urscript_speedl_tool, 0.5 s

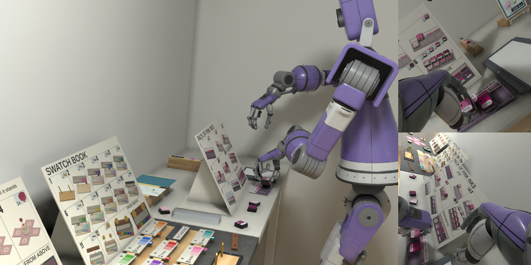R 285 382 2050, 0 100 0, -89 0 -46, 42, tips 16 19 124, 24 75 125, 6 76 125, -10 40 66. L 315 573 1936, 0 100 0, 94 0 -33, 27, tips 15 -27 123, 24 -69 125, 6 -69 124, -10 -43 56. Base. Camera 625, 2 21 98, 100 -8 0

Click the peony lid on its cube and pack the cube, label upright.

speedl(in_tool([0.000, 0.000, 0.000, 0.00, 0.00, 0.00]), a=5) # right
rq_move(144) # right
set_thumb([0.000, 0.000, 0.000]) # right
set_index([0.000, 0.000, 0.000]) # right
set_middle([0.000, 0.000, 0.000]) # right
set_ring([0.000, 0.000, 0.000]) # right
speedl(in_tool([0.002, -0.001, 0.017, 0.00, 0.00, 0.00]), a=5) # left
rq_move(223) # left
set_thumb([0.000, 0.000, 0.000]) # left
set_index([0.000, 0.000, 0.000]) # left
set_middle([0.000, 0.000, 0.000]) # left
set_ring([0.000, 0.000, 0.000]) # left
set_base([0.000, 0.000, 0.000])
